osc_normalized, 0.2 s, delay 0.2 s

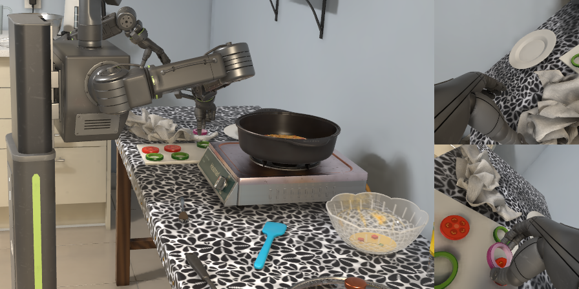R 429 133 93, 0 -1 -100, 42 91 -1, 37, tips 13 15 104, 20 64 105, 5 64 105, -8 34 51, -18 33 46. L 364 437 225, 0 0 -100, -100 0 0, 81, tips 13 10 103, 18 -89 104, 3 -90 105, -11 -90 102, -24 -88 86. Base. Camera -325 -1831 682, 37 88 -29, 93 -37 5

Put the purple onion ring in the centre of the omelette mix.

[0.059, -0.206, 0.179, 0.004, -0.003, -0.138, 0.45, 0.000, 0.000, 0.000, 0.000, 0.000, 0.000, 0.000, 0.000, 0.000, 0.000, 0.000, 0.000, 0.000, 0.000, 0.000, 0.000, 0.000, 0.000, 0.000, 0.000, 0.000, -1.00, 0.000, 0.000, 0.000, 0.000, 0.000, 0.000, 0.000, 0.000, 0.000, 0.000, 0.000, 0.000, 0.000, 0.000, 0.000, 0.000, 0.000, 0.000]
